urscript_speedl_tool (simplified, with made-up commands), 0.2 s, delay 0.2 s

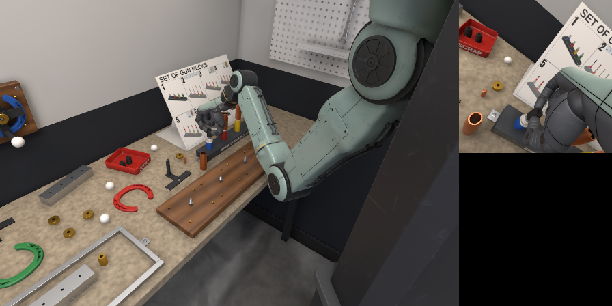R -48 552 910, 0 100 0, -77 0 63, 6, tips 23 37 128, 24 72 129, 8 53 85, -13 48 76. Base. Camera 644, 3 57 82, 100 -5 0

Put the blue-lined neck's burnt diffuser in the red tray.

speedl(in_tool([0.094, 0.067, -0.055, 0.00, 0.00, 0.00]), a=5)
rq_move(255)
set_thumb([-0.001, 0.007, -0.003])
set_index([-0.003, -0.008, -0.001])
set_middle([0.000, 0.000, -0.018])
set_ring([0.000, 0.005, -0.012])
set_base([0.000, 0.000, 0.00])
